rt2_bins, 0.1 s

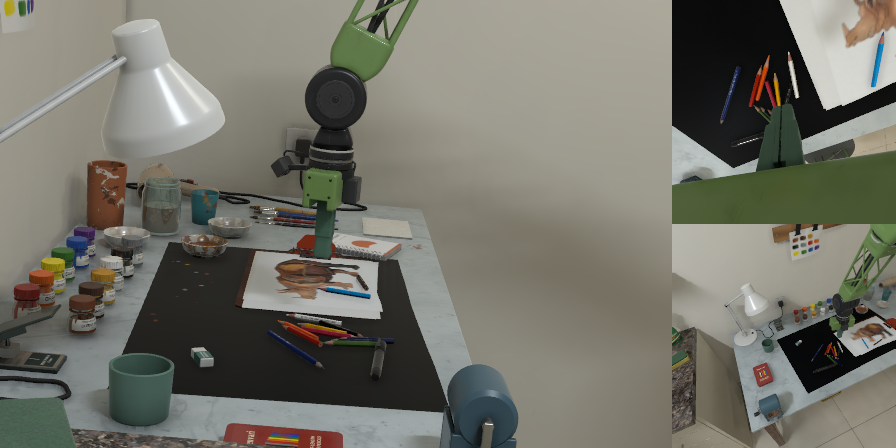R 923 -21 103, 0 0 -100, -24 -97 0, 0. Base. Camera 939 1562 530, -2 -97 -23, -100 0 9

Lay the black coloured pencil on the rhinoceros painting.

0 128 126 126 128 128 128 254 128 128 128
